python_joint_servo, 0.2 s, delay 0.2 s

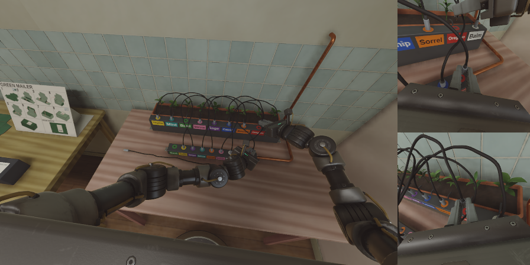R joints 28 28 -19 83 -37 -23 39, 697 -248 150, 77 43 -48, 49 -87 0, 11. L joints 38 -6 -84 69 19 -40 44, 559 -198 84, 72 -51 -47, -58 -82 0, 11. Torso joints 864. Base. Camera 125 9 734, 62 8 -78, 12 -99 0
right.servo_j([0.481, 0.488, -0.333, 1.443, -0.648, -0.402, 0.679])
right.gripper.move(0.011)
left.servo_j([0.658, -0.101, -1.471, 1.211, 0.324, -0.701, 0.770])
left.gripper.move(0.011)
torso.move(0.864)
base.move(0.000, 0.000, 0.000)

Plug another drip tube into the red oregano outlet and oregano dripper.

right.servo_j([0.466, 0.480, -0.335, 1.414, -0.619, -0.367, 0.647])
right.gripper.move(0.000)
left.servo_j([0.646, -0.112, -1.476, 1.163, 0.331, -0.663, 0.773])
left.gripper.move(0.000)
